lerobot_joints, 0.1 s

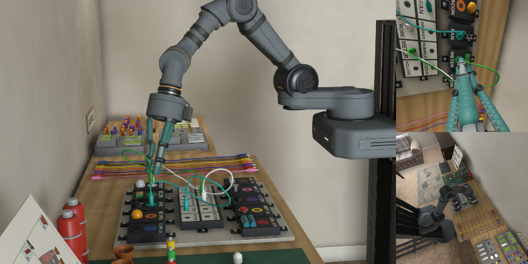R joints 13 -30 32 103 17 33 -151, 637 159 96, 24 29 -93, 61 70 37, 15. Torso joints 711. Camera 596 1640 515, -5 -98 -21, -100 6 -3
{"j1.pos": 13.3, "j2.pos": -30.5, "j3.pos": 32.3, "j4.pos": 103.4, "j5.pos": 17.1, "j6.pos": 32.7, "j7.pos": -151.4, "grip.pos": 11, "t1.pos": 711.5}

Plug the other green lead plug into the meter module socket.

{"j1.pos": 15.7, "j2.pos": -33.4, "j3.pos": 33.8, "j4.pos": 105.0, "j5.pos": 23.6, "j6.pos": 28.1, "j7.pos": -155.5, "grip.pos": 0, "t1.pos": 711.5}
